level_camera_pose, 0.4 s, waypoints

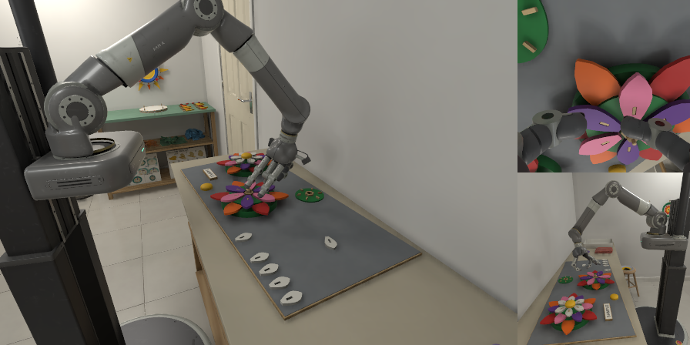R 43 462 987, -25 96 13, -61 -5 -79, 33, tips 0 -29 158, 30 125 157, 0 27 160, -30 125 157. Base. Camera 563, -1 39 92, 100 3 0
R511616497475596513439495421033t500500500i500500500m500500500r500500500 B500500500

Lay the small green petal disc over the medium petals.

R522617499472596498489495401033t500499500i500500501m500501500
